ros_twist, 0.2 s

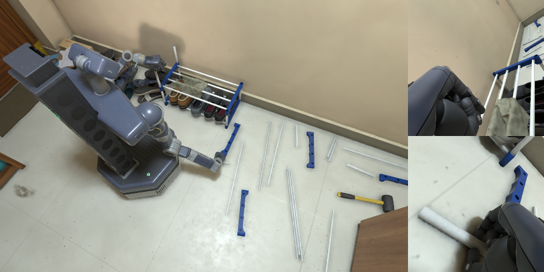R 320 -405 -4, 1 1 -100, 93 37 1, 2, tips 18 32 106, 19 56 107, 6 44 69, -10 40 61, -21 40 56. L 489 151 434, 30 -38 -88, -54 69 -48, 0, tips 21 -44 80, 17 -48 125, 7 -43 74, -10 -40 66, -22 -38 60. Base. Camera -210 -789 1586, 35 32 -88, 60 -80 -5

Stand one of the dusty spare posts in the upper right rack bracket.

right_twist: {linear: {x: 0.000, y: 0.000, z: 0.000}, angular: {x: 0.00, y: 0.00, z: 0.00}}
right_gripper: {position: 0.000}
right_thumb: {thumb_x: 0.000, thumb_y: 0.000, thumb_z: 0.000}
right_index: {index_x: 0.000, index_y: 0.000, index_z: 0.000}
right_middle: {middle_x: 0.000, middle_y: 0.000, middle_z: -0.009}
right_ring: {ring_x: 0.000, ring_y: 0.000, ring_z: -0.006}
right_little: {little_x: -0.001, little_y: -0.001, little_z: -0.005}
left_twist: {linear: {x: 0.000, y: 0.000, z: 0.000}, angular: {x: 0.00, y: 0.00, z: 0.00}}
left_gripper: {position: 0.000}
left_thumb: {thumb_x: 0.000, thumb_y: 0.000, thumb_z: 0.000}
left_index: {index_x: 0.000, index_y: 0.000, index_z: 0.000}
left_middle: {middle_x: 0.000, middle_y: 0.000, middle_z: 0.000}
left_ring: {ring_x: 0.000, ring_y: 0.000, ring_z: 0.000}
left_little: {little_x: 0.000, little_y: 0.000, little_z: 0.000}
cmd_vel: {linear: {x: 0.000, y: 0.000}, angular: {z: 0.00}}
